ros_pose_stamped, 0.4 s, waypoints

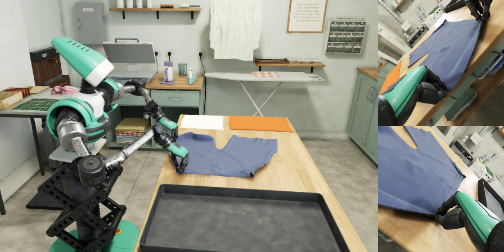R 519 -144 167, 0 -1 -100, 99 15 0, 0, tips 16 38 125, 22 50 126, 8 49 126, -12 47 121, -28 49 109. L 434 146 164, 8 -2 -100, -96 27 -8, 0, tips 15 -36 125, 23 -51 126, 1 -51 127, -13 -48 122, -28 -49 109. Base. Camera 682 -1424 879, -9 93 -37, 100 9 0
right_pose: {position: {x: 0.5195, y: -0.1444, z: 0.1666}, orientation: {x: 0.653, y: 0.757, z: -0.003, w: 0.001}}
right_gripper: {position: 0.0000}
right_thumb: {thumb_x: 0.0164, thumb_y: 0.0383, thumb_z: 0.1250}
right_index: {index_x: 0.0223, index_y: 0.0502, index_z: 0.1257}
right_middle: {middle_x: 0.0080, middle_y: 0.0494, middle_z: 0.1264}
right_ring: {ring_x: -0.0125, ring_y: 0.0470, ring_z: 0.1212}
right_little: {little_x: -0.0280, little_y: 0.0493, little_z: 0.1093}
left_pose: {position: {x: 0.4339, y: 0.1458, z: 0.1643}, orientation: {x: -0.603, y: 0.796, z: -0.031, w: 0.027}}
left_gripper: {position: 0.0000}
left_thumb: {thumb_x: 0.0148, thumb_y: -0.0362, thumb_z: 0.1253}
left_index: {index_x: 0.0225, index_y: -0.0508, index_z: 0.1258}
left_middle: {middle_x: 0.0013, middle_y: -0.0512, middle_z: 0.1265}
left_ring: {ring_x: -0.0130, ring_y: -0.0482, ring_z: 0.1223}
left_little: {little_x: -0.0279, little_y: -0.0490, little_z: 0.1093}
base: {forward: 0.0000, left: 0.0000, turn_left: 0.000}

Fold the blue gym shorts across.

right_pose: {position: {x: 0.5269, y: -0.1451, z: 0.1830}, orientation: {x: 0.655, y: 0.756, z: 0.001, w: 0.005}}
right_thumb: {thumb_x: 0.0192, thumb_y: 0.0729, thumb_z: 0.1074}
right_index: {index_x: 0.0184, index_y: 0.0291, index_z: 0.1155}
right_middle: {middle_x: 0.0047, middle_y: 0.0377, middle_z: 0.1198}
right_ring: {ring_x: -0.0125, ring_y: 0.0473, ring_z: 0.1212}
right_little: {little_x: -0.0280, little_y: 0.0492, little_z: 0.1093}
left_pose: {position: {x: 0.4441, y: 0.1465, z: 0.1889}, orientation: {x: -0.603, y: 0.796, z: -0.036, w: 0.027}}
left_thumb: {thumb_x: 0.0189, thumb_y: -0.0723, thumb_z: 0.1081}
left_index: {index_x: 0.0183, index_y: -0.0306, index_z: 0.1158}
left_middle: {middle_x: 0.0047, middle_y: -0.0397, middle_z: 0.1206}
left_ring: {ring_x: -0.0127, ring_y: -0.0472, ring_z: 0.1218}
left_little: {little_x: -0.0278, little_y: -0.0498, little_z: 0.1093}
